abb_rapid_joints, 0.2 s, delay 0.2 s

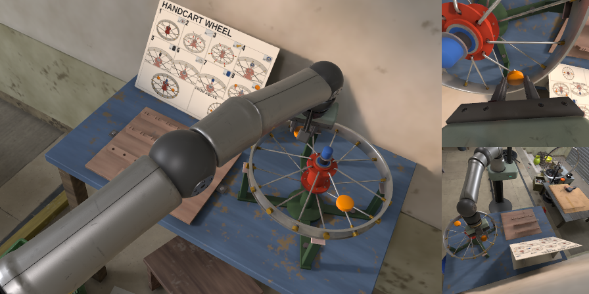R joints 21 68 10 34 2 62 -35, 801 -211 171, 33 9 -94, -26 97 0, 35. Torso joints 548. Camera 37 -334 916, 61 26 -75, 48 -87 9
MoveAbsJ [21.3,68.1,9.6,33.8,2.3,62.0,-34.9], vmax, fine, tool0;
g_MoveTo 34.6;
Set_torso [547.6];

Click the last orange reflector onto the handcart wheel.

MoveAbsJ [21.2,68.8,9.6,33.7,2.3,61.4,-35.0], vmax, fine, tool0;
g_MoveTo 0.4;
